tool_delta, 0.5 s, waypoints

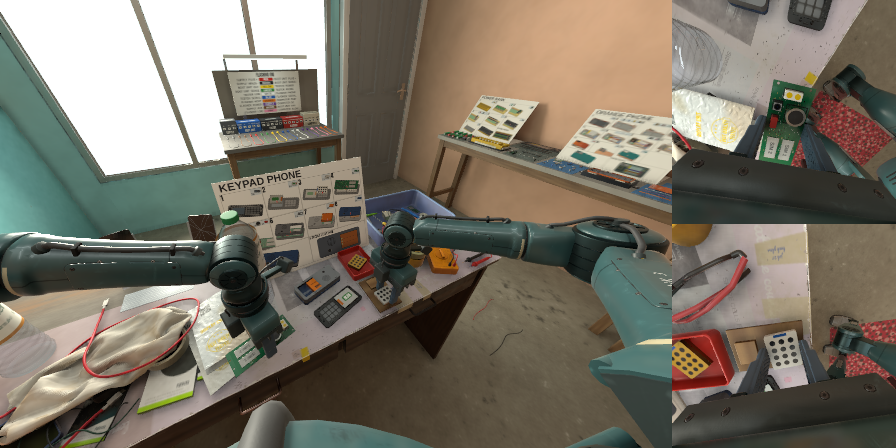R 135 498 378, 0 100 0, 53 0 -85, 41. L -142 438 223, 0 100 -1, 68 -1 -74, 49. Base. Head -14 36. Camera 530, 0 59 81, 100 0 0

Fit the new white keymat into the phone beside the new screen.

R457487468501499501497 L500500500500500500495 B500500500
